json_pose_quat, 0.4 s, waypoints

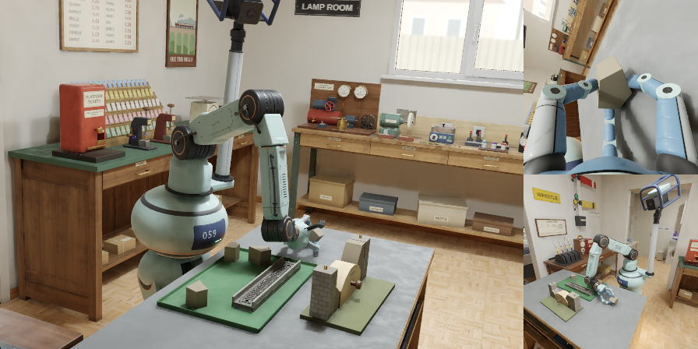R 380 147 36, -22 91 -36, 9 -35 -93, 48, tips 0 -28 145, 31 16 146, -30 15 146. Base. Camera 1341 -1247 615, -63 75 -22, 76 65 6
{"arm": {"position": [0.380, 0.147, 0.036], "rotation": [0.563, -0.818, -0.098, 0.065], "gripper": 0.048, "thumb": [0.000, -0.028, 0.145], "index": [0.031, 0.016, 0.146], "middle": [-0.030, 0.015, 0.146]}, "base": [0.000, 0.000, 0.000]}

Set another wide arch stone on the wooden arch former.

{"arm": {"position": [0.399, 0.120, 0.090], "rotation": [0.570, -0.821, -0.007, -0.029], "gripper": 0.033, "thumb": [0.000, -0.019, 0.142], "index": [0.011, 0.007, 0.139], "middle": [-0.012, 0.007, 0.140]}}
